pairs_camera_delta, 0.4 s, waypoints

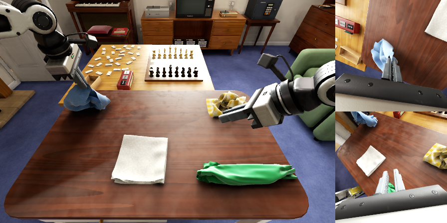R 156 12 404, -58 27 77, 62 -46 63, 15. L -279 -91 501, 2 54 84, 9 84 -54, 2. Base. Head 0 46. Camera 1276, 0 -70 -72

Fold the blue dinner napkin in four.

R: position x=+0 y=+0 z=+0 | L: position x=+16 y=-52 z=-55 rotation rx=+6.9 ry=-6.0 rz=-12.0 grip=+2 | base forward=+0 left=+0 turn_left=+0.0
